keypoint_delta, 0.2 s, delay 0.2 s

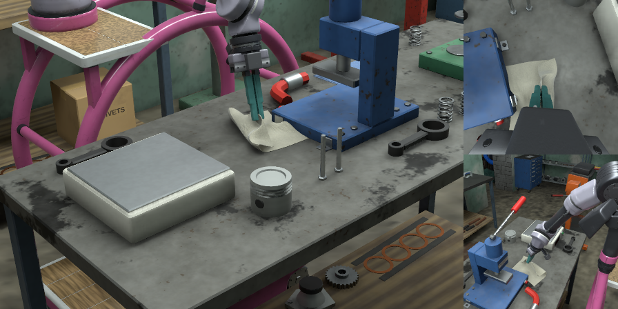R 32 702 1542, 13 93 -35, -95 1 -32, 2. Camera 756, -2 46 89, 100 3 0

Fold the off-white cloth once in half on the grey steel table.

R535502540517496501526498503
